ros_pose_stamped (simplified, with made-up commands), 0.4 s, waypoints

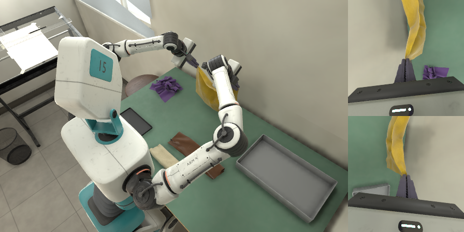R 652 -120 305, 59 0 -81, 81 0 59, 2. L 649 135 305, 59 1 -81, -81 -1 -59, 2. Base. Camera -42 -532 1025, 40 52 -76, 74 -67 -7
right_pose: {position: {x: 0.6521, y: -0.1199, z: 0.3052}, orientation: {x: 0.670, y: 0.675, z: 0.219, w: 0.218}}
right_gripper: {position: 0.0024}
left_pose: {position: {x: 0.6492, y: 0.1353, z: 0.3050}, orientation: {x: -0.676, y: 0.668, z: -0.217, w: 0.222}}
left_gripper: {position: 0.0024}
base: {forward: 0.0000, left: 0.0000, turn_left: 0.000}

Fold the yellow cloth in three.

right_pose: {position: {x: 0.6521, y: -0.1199, z: 0.3052}, orientation: {x: 0.669, y: 0.678, z: 0.217, w: 0.212}}
right_gripper: {position: 0.0033}
left_pose: {position: {x: 0.6492, y: 0.1353, z: 0.3049}, orientation: {x: -0.678, y: 0.671, z: -0.212, w: 0.213}}
left_gripper: {position: 0.0031}
